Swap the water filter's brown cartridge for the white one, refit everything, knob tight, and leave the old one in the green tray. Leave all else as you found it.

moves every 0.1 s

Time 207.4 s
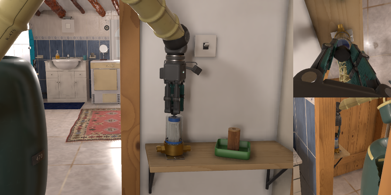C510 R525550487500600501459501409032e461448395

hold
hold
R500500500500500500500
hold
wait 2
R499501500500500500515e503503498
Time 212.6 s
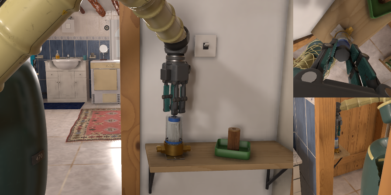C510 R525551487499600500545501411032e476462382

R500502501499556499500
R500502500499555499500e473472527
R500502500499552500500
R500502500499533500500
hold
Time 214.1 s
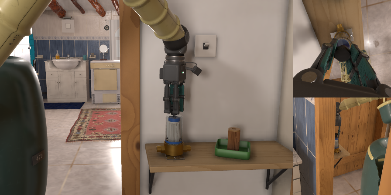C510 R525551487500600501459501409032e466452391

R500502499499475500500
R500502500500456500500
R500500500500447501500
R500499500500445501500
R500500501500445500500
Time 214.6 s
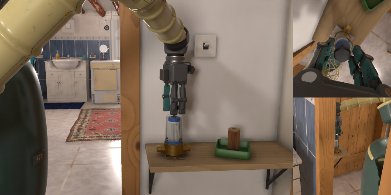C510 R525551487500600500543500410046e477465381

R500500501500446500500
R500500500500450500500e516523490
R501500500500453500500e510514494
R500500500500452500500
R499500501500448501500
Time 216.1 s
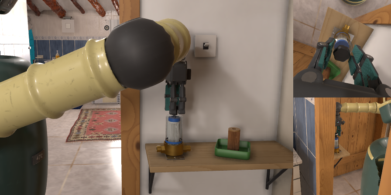C510 R526551487500600500471500596046e499503371

R499500500500457500460
R500500500500477500460
R500500501500494500460
R499500501500501500465
R499500501500511500500
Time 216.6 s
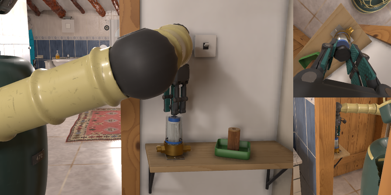C510 R525551487500600500445500583032e501507371

R499500501500531500500
R499500501500546500500
R499500501500552500500
R499500501500553500500
R499500501500553500500
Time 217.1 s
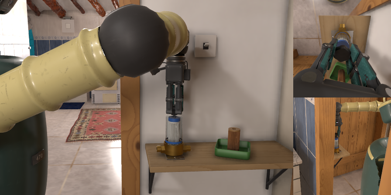C510 R526551487500600500521500598032e497498371

R499501501499553500500
R499501501499554500500
R499501502499555500500
R499501502500555500500
R499501502500555500500
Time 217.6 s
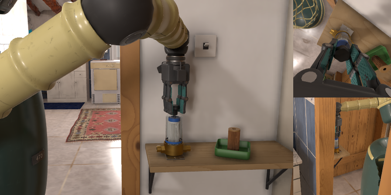C510 R525551487500600500597500524032e491485373

R499501502499555500500
R499501502499556500500
R499501502500556499500
R500501502500555499500
R500501502499555500500
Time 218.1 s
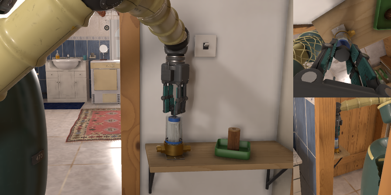C510 R525551487499600500570501429032e482471378

R500501502499556500500
R500501502499555499500
R500501501499555499500e474470524
R500502501499555499500
R500502501499551499500
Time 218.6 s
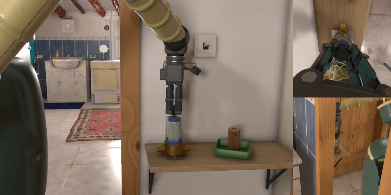C510 R525551487500600501475501403032e470456388

R500501501499532500500
R500501500499512500500
hold
hold
R500500500500500500500
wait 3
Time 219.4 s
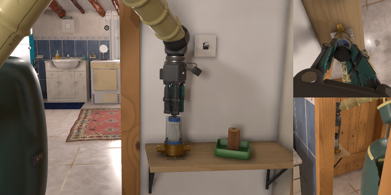C510 R525551487500600501456501410032e466452391

R500501500499499500515
R500501500499499500514
R500501501499498500500
R500500500500493500500
R500500500500475500500
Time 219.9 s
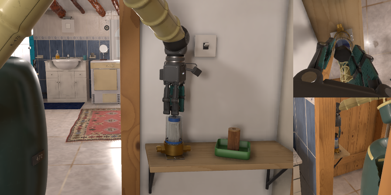C510 R525552487500600500461500408046e466453391

R500500500500456500500
R501501500500447500500
R500500500500445500500
R500500500500445501500e522527482
R500500500500445501500
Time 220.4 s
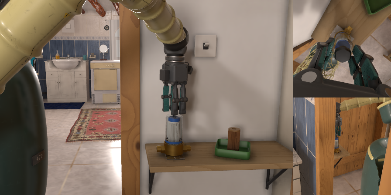C510 R525552487500600500543500410046e479466381

R500500501500446501500
R500500501500445500500
R500500500500445500500
R500501500500445501500
R500501500500446501500
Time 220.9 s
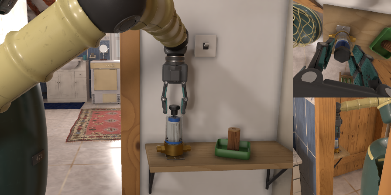C510 R525552487500600500600500502046e489482374

R500500501500446500500
R500500501500446500500
R500500501500445501500
R500500500500447501500
R500500500500448500500
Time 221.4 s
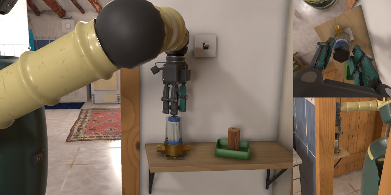C510 R525552487500600500550500587046e496496371

R500500500500448500500
R500500500500448500500
R500501500500448500500
R500501501500449500460
R500500501499464500460
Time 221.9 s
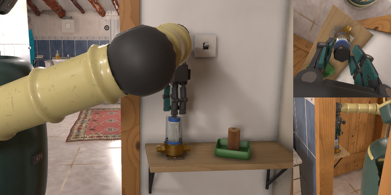C510 R525552487500600501455499589044e501507371

R500500500499485500460
R499499500500498500490
R499499500500504500490
R499500500500519500490
R499500500500538500500
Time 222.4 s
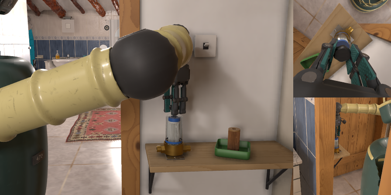C510 R526552487500600500455500589033e501507371

R499500500500549500500
R499500501500552500500
R498500501500553500500
R498500501500553500500
R498500501499554500500
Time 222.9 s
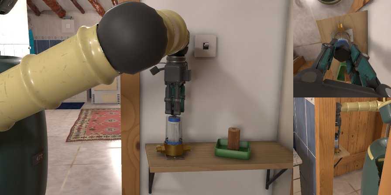C510 R526552487500600500547500588033e496496371

R498500502499554500500
R498500502500555500500
R499500502500555500500
R499500502500555500500
R499500502499555499500
